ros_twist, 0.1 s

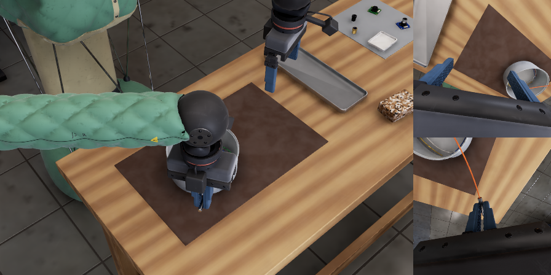R 879 -199 138, 4 -5 -100, 82 57 1, 7. L 749 131 178, 0 0 -100, 36 -93 0, 110. Camera 1296 -510 922, -51 40 -76, 63 77 -2

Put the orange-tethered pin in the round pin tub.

right_twist: {linear: {x: -0.126, y: 0.081, z: -0.119}, angular: {x: -0.26, y: -0.20, z: -0.08}}
right_gripper: {position: 0.000}
left_twist: {linear: {x: 0.000, y: -0.001, z: 0.000}, angular: {x: 0.00, y: 0.00, z: 0.00}}
left_gripper: {position: 0.110}
